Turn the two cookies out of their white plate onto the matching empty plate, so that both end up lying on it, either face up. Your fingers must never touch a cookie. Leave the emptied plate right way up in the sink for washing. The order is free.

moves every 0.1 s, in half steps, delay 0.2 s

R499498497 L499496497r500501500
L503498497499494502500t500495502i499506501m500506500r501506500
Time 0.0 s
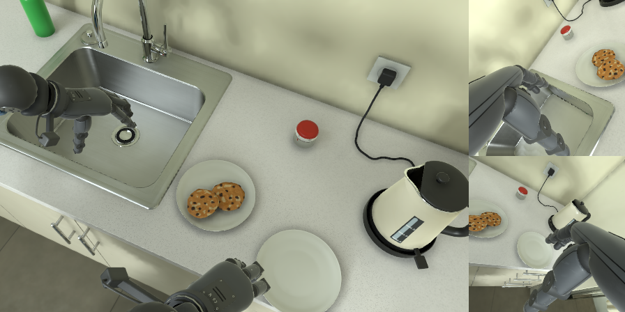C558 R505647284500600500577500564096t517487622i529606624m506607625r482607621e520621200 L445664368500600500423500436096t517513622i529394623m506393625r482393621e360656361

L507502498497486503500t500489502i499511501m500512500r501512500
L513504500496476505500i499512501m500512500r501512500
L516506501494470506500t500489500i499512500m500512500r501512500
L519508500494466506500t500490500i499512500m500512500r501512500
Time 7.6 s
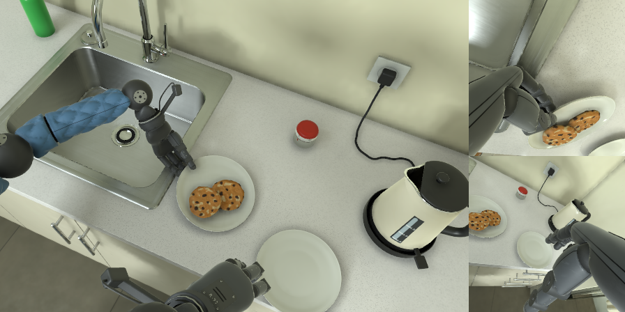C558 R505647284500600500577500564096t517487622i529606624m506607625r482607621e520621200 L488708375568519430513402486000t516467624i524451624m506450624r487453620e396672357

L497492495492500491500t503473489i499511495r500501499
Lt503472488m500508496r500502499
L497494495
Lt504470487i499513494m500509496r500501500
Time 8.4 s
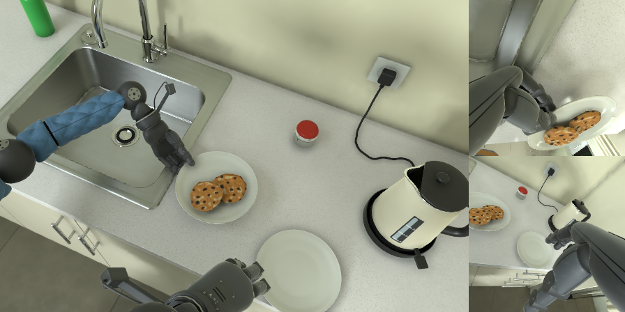C558 R505647284500600500577500564096t517487622i529606624m506607625r482607621e520621200 L488706375570502428501400499000t516466624i524450624m506450624r488455620e395676356

hold
hold
L504488489
L509480480r500502499
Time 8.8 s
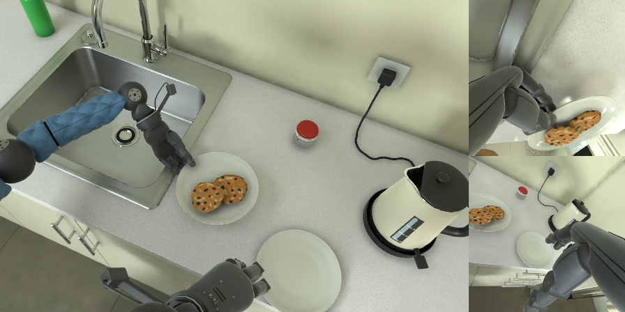C558 R505647284500600500577500564096t517487622i529606624m506607625r482607621e520621200 L489706375570502428501400499000t516466624i524450624m506450624r488455620e395676356

L520476466501498498500
L527476456501496498500
L538480443500496500500
L546486433502496501500e513494498
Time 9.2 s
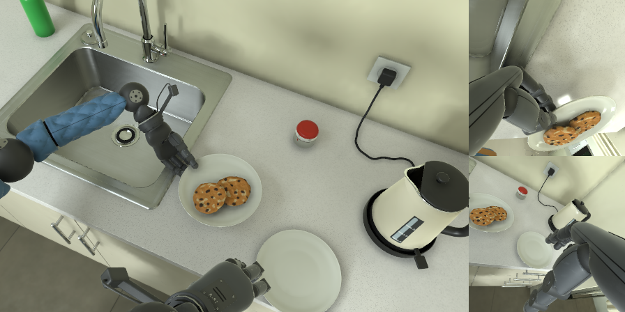C558 R505647284500600500577500564096t517487622i529606624m506607625r482607621e520621200 L492703370571502429501400498000t516466624i524450624m506450624r488455619e394676357

L550492426504496501500e520494496
L549498428503496503500
L544504437504496506500
L534510448506496506500
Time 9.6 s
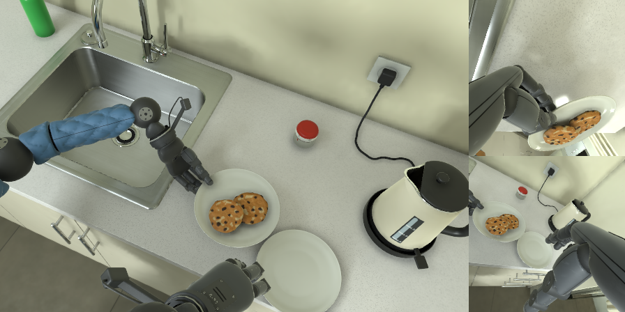C558 R505647284500600500577500564096t517487622i529606624m506607625r482607621e520621200 L503701356572506431504400495000t516466624i524450624m506450624r488455619e396675356

L523512463507498504500
L515510473505500504500
L506504487
hold
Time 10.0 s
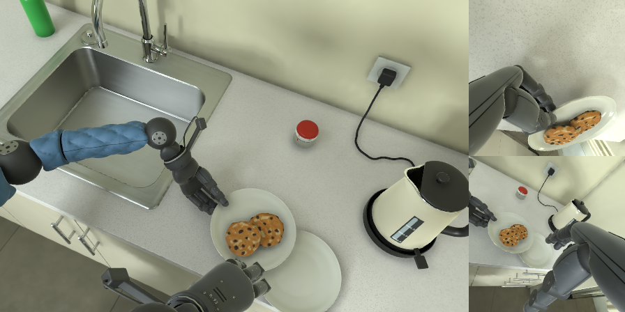C558 R505647284500600500577500564096t517487622i529606624m506607625r482607621e520621200 L509704347573513433509401491000t517466624i524450624m506450624r488455619e400674355

Li499512495
hold
hold
hold
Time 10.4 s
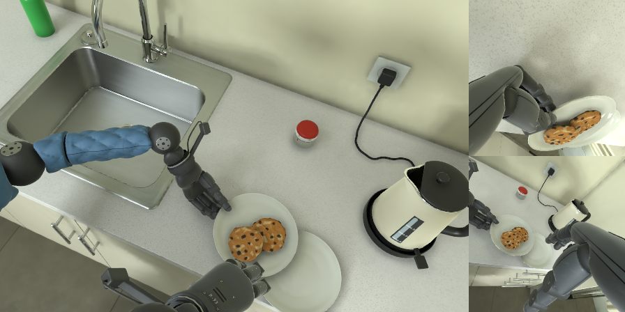C558 R505647284500600500577500564096t517487622i529606624m506607625r482607621e520621200 L511705346573515433510401489000t517466624i524450624m506450624r488455619e401674354

hold
L498496499
hold
hold
hold
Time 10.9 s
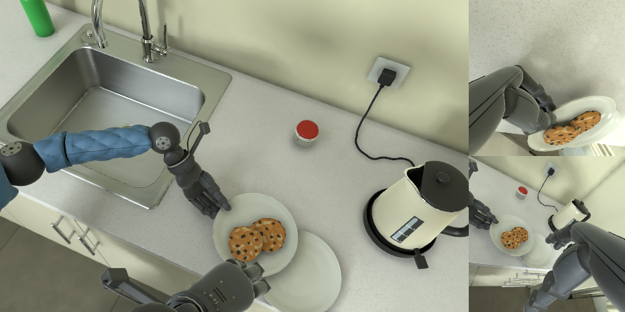C558 R505647284500600500577500564096t517487622i529606624m506607625r482607621e520621200 L511706346573515433510401489000t517466624i524450624m506450624r488455619e401674354

L497484501505500504500
L497474503510500508500
L499472502508498507500
L499480497504498506500
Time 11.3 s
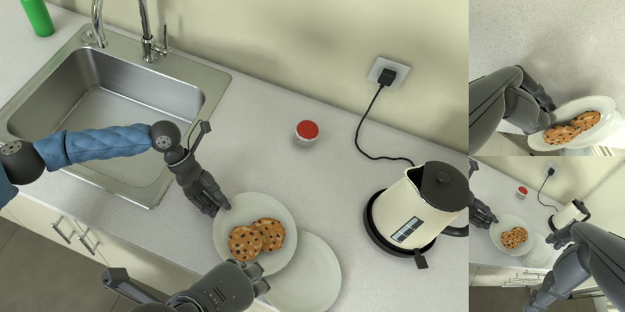C558 R505647284500600500577500564096t517487622i529606624m506607625r482607621e520621200 L510703347573520434514402485000t517466624i524450624m506450624r488455619e402672354

L501484496505500504500
L499486496503502503500
L499488496501500503500
L499486496501500503500
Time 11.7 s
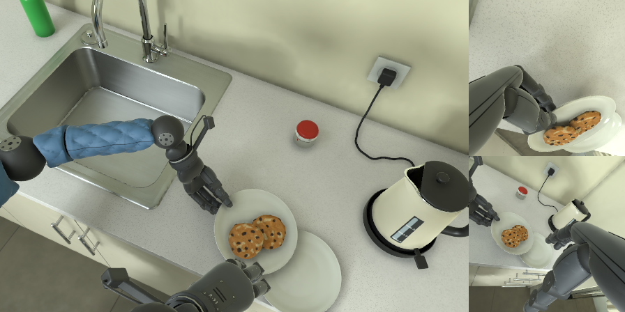C558 R505647284500600500577500564096t517487622i529606624m506607625r482607621e520621200 L511701347572526435518403481000t517466624i524450624m506450624r488455619e404669354

L499486496503500503500
L499486497504500501500
L499486497504500501500
L499486496501500503500
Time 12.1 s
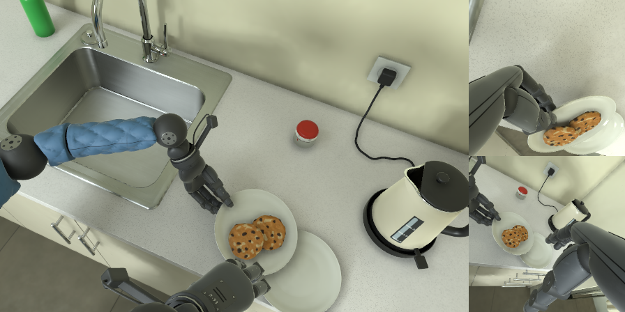C558 R505647284500600500577500564096t517487622i529606624m506607625r482607621e520621200 L511699346571530436522405479000t517466624i524450624m506450624r488455619e405666353

L499488496501500503500
L501488496503500503500
L501486496
L499486496502500501500
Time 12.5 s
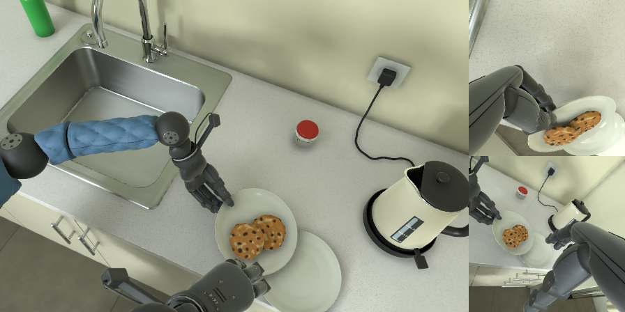C558 R505647284500600500577500564096t517487622i529606624m506607625r482607621e520621200 L511698346570534437525406476000t517466624i524450624m506450624r488455619e407664353

hold
L499494497500500500500
hold
hold
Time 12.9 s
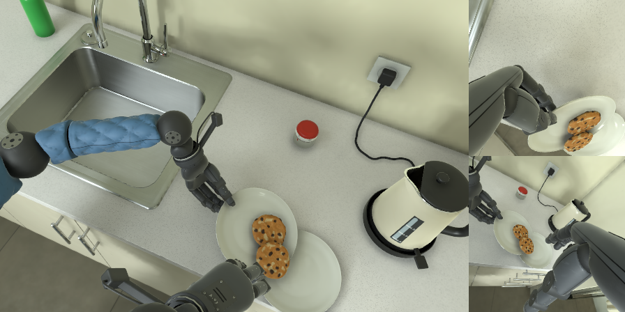C558 R505647284500600500577500564096t517487622i529606624m506607625r482607621e520621200 L512696346569537438526407474000t517466624i524450624m506450624r488455619e408662352

hold
L490494505
L482494515500500500500
L477494524504500501500
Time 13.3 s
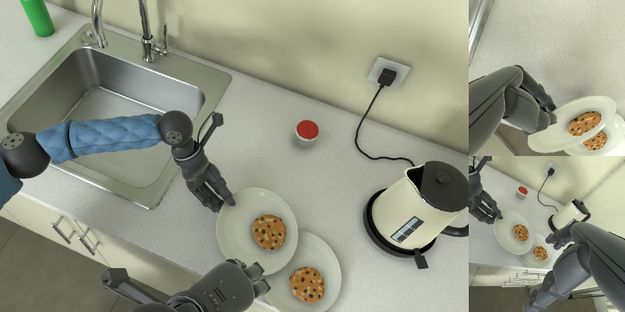C558 R505647284500600500577500564096t517487622i529606624m506607625r482607621e520621200 L512696346569537438527407474000t517466624i524450624m506450624r488455619e409662352

L476494528504500501500
L477492524504500501500
L484488518505500504500
L494482506506500506500
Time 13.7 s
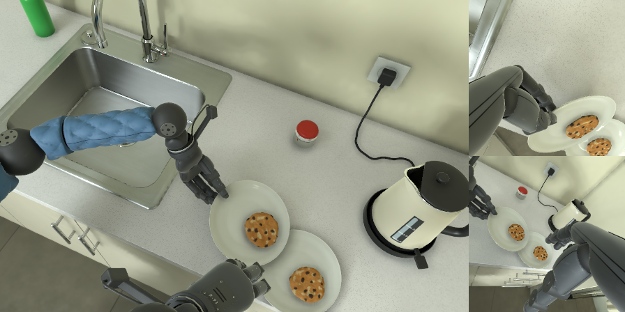C558 R505647284500600500577500564096t517487622i529606624m506607625r482607621e520621200 L507696352568541439529409471000t517466624i524450624m506450624r488455619e406662353

L502476494508498507500t503470486i499511494m500508496r500502499
L506474489508498509500e528470486
L506474489508500509500
L505472491509500509500
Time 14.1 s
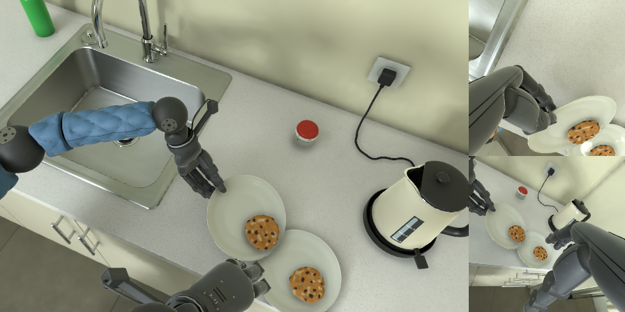C558 R505647284500600500577500564096t517487622i529606624m506607625r482607621e520621200 L506693353566548442534412466000t517465623i524450624m506450624r488455619e407658353

L505474491509500509500
L506474489508500507500
L506474489508500507500
L505474491509500509500
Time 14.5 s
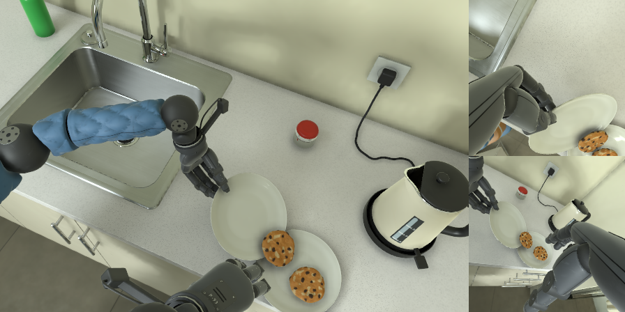C558 R505647284500600500577500564096t517487622i529606624m506607625r482607621e520621200 L508688351561558446542419459000t517465623i524449624m506450625r488456619e413651349

L505474491509498509500
L506476489508498509500
L505474491508500509500
L500474494508500507500
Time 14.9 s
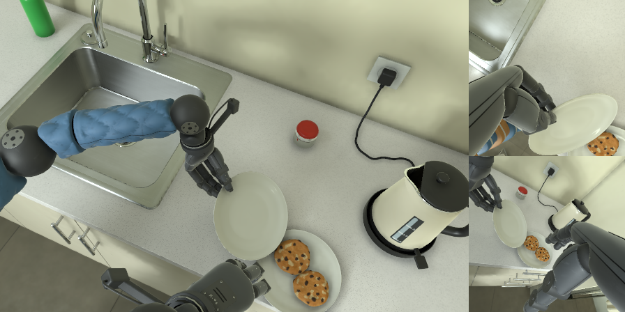C558 R505647284500600500577500564096t517487622i529606624m506607625r482607621e520621200 L510684350556567451548426454000t517465623i524449624m506450625r488456619e419646344

L494476498508500507500
L487482506505500504500
L484488511504500501500
L484492509
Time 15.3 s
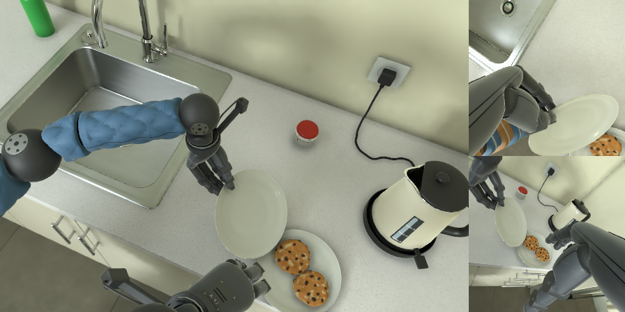C558 R505647283500600500577500564096t517487622i529606624m506607625r482607621e520621200 L510680350552572455552431450000t517464623i524449624m506450625r488456619e422643341

hold
L497494497498500499500
hold
Li499512495r500503498
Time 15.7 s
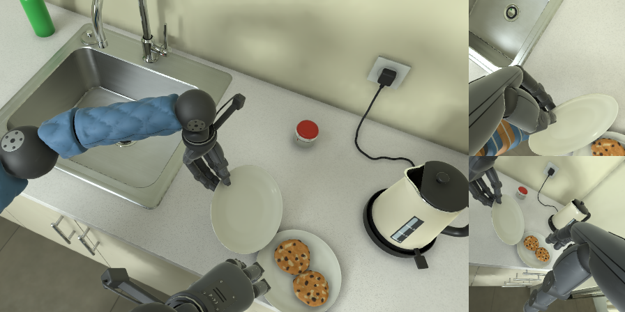C558 R505647284500600500577500564096t517487622i529606624m506607625r482607621e520621200 L508680352552574456553432449000t517464623i524449624m506450625r488456619e421642341

L494496500
L480492510499494497500
L463488521497488497500
L443488532496484494500
